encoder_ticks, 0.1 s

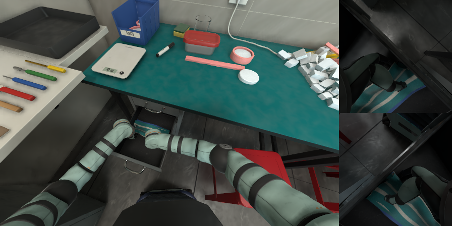R joints 66 9 -69 65 53 -90 -60, 519 14 409, 72 -25 -65, -61 22 -76, 34, tips 13 15 104, 17 64 105, 4 59 103. L joints 41 26 -28 81 50 -84 -142, 582 182 408, 72 -26 -64, 61 -21 76, 33, tips 13 -15 105, 17 -64 105, 3 -59 103. Torso joints 47. Base. Head -3 34. Camera 299 -4 1097, 50 -4 -87, -5 -100 2
2797,2145,1265,2793,2657,1021,1371,34,13,15,104,17,64,105,4,59,103,2516,2347,1730,2970,2616,1094,429,33,13,-15,105,17,-64,105,3,-59,103,47,0,0,2048,2015,2440

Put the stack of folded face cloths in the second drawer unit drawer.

2797,2144,1262,2790,2655,1021,1372,47,13,14,104,17,69,105,4,80,105,2515,2348,1729,2968,2612,1099,428,47,13,-15,104,17,-70,106,2,-81,106,45,0,0,2048,2014,2438
